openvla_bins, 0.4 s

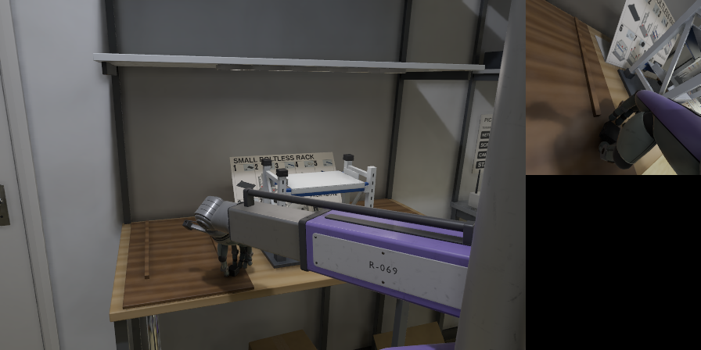R -88 261 1047, -1 97 25, 45 -22 86, 40, tips 15 20 122, 21 75 123, 4 75 123, -13 76 120, -28 77 107. Base. Camera 544, 1 -97 -25

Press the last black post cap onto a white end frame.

128 128 128 128 128 128 68 128 135 128 128 119 128 128 121 128 128 120 128 128 120 128 128 128 128
